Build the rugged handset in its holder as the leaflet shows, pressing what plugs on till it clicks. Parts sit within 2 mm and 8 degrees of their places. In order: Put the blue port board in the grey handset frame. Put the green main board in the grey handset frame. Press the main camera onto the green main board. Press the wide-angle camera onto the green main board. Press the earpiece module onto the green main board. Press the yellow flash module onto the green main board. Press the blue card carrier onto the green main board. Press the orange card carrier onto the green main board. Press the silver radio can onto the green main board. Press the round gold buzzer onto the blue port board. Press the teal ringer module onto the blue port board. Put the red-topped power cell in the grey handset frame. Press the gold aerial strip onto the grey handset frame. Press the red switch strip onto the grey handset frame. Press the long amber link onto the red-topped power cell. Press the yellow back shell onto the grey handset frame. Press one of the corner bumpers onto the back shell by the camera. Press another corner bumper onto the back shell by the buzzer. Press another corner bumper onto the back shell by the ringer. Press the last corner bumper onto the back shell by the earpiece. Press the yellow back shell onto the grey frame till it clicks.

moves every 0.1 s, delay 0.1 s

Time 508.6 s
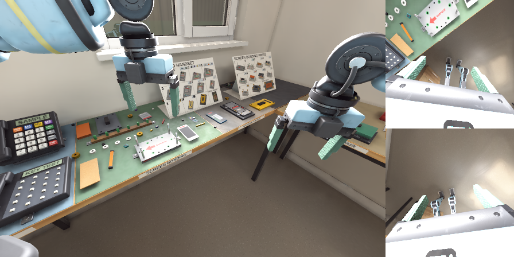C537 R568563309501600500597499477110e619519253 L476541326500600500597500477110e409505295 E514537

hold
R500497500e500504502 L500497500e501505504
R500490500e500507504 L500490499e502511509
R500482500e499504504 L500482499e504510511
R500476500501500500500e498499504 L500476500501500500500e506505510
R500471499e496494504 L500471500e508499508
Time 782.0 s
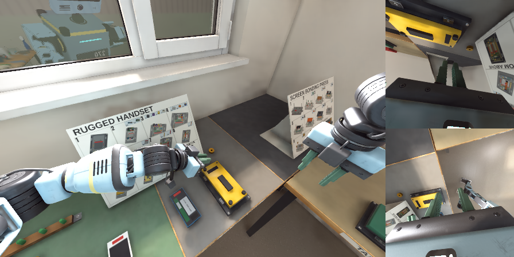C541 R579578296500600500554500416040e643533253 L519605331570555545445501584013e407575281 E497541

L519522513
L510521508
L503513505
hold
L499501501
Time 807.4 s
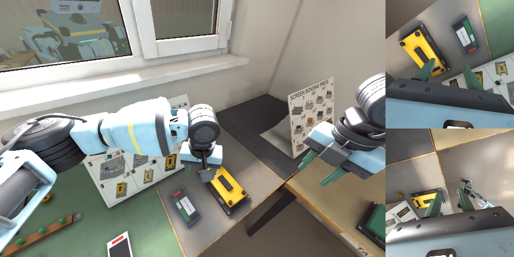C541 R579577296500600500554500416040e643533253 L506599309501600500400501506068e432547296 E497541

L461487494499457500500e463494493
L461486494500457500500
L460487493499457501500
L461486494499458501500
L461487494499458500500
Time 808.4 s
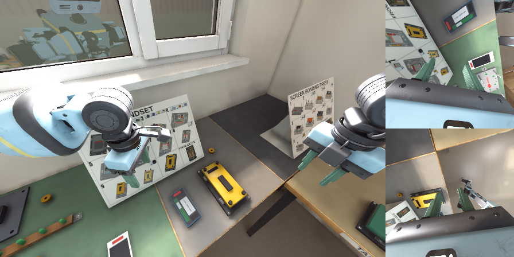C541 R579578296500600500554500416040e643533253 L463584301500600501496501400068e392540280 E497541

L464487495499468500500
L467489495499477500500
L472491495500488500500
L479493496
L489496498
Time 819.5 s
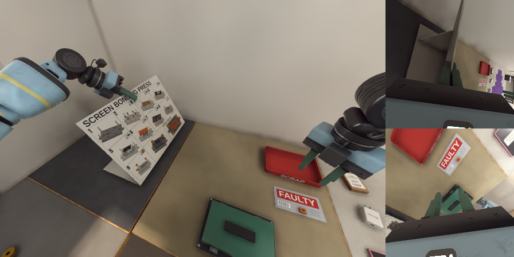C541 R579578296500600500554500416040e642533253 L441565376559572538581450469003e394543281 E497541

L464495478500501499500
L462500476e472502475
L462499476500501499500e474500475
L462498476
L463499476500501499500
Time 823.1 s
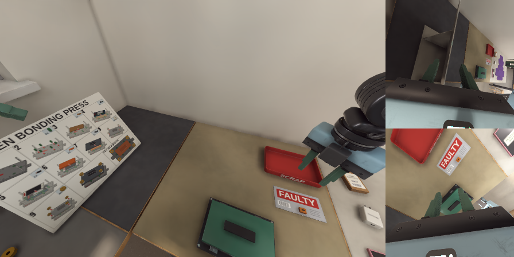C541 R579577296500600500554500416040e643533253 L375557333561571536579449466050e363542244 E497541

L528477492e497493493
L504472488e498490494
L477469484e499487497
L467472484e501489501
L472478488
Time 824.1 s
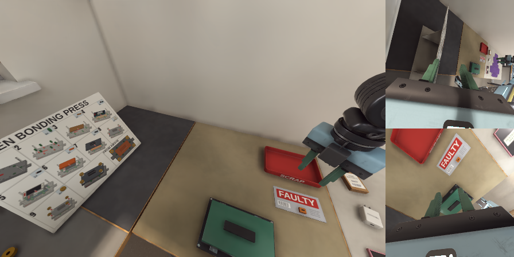C541 R579578296500600500554500416040e643533253 L369535323561571535579449466050e363535243 E497541

hold
hold
hold
hold
hold
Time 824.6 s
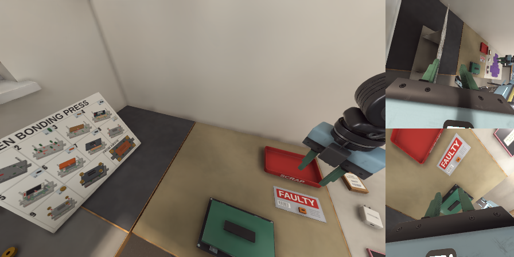C541 R579578296500600500554500416040e643533253 L369535323561571535579450466050e363535243 E497541

hold
hold
hold
hold
hold
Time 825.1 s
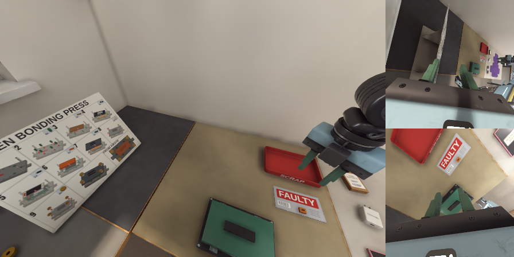C541 R579578296500600500554500416040e643533253 L369535323561571535579450466050e363535243 E497541

done
